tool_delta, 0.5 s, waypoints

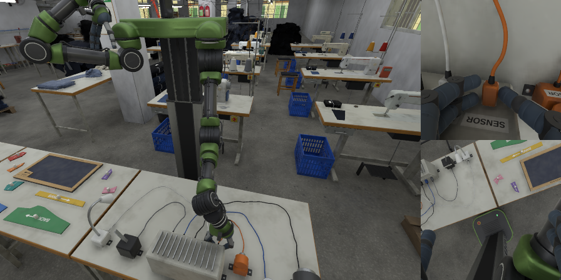R -476 118 942, -7 96 -27, -85 8 51, 126, tips 0 -75 146, 12 74 147, -12 74 147. L 15 777 393, -12 99 -7, 96 10 -27, 20, tips 0 17 144, 12 -20 147, -12 -21 146. Base. Camera 1646, -1 56 83, 100 2 0

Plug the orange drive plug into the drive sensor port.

R500500500 L567485435496476501540t500521502i500483500m500482501
